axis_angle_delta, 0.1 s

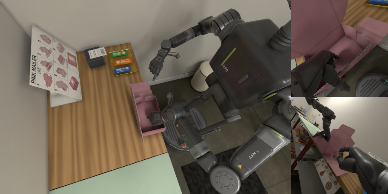R 305 -263 860, 42 45 -79, 54 58 62, 0, tips 33 78 94, 29 110 122, 6 41 64, -10 37 59, -22 37 54. L 371 4 826, -26 -11 -96, -94 27 23, 71, tips 15 12 123, 15 -103 125, 7 -44 74, -10 -40 66, -22 -39 60. Base. Camera 561 227 1665, -17 -40 -90, -96 29 6

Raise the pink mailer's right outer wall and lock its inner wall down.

right position: 0.1 0.0 0.0; thumb: 0.0 0.0 0.1; index: 0.0 0.0 -0.1; middle: 0.0 0.0 0.0; ring: 0.0 0.0 0.0; little: 0.0 0.0 0.0
left position: -0.9 0.4 -1.5; rotation: 0.34 0.94 0.04 4.2; gripper: 5.6; thumb: 0.0 -0.1 0.0; index: -0.1 0.8 0.2; middle: 0.0 0.0 0.0; ring: 0.0 0.0 0.0; little: 0.0 0.0 0.0
base: 0.0 0.0 0.0
